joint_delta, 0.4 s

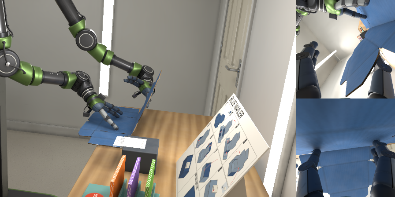R joints -49 -1 80 -61 -83 -15, 498 8 19, 78 12 -61, -11 99 6, 126, tips 0 -74 146, 12 73 147, -12 72 147. L joints 15 26 43 68 -81 -160, 564 117 126, -25 -97 6, 68 -22 -70, 126, tips 0 75 145, 12 -75 146, -12 -75 146. Torso joints 697. Base. Camera 722 -1307 503, -7 96 -27, 99 10 9

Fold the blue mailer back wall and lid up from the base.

R503501492505506502488t500504502i500498501m500500500 L500463567440415488500t500497501i500500500m500500500 B500500500
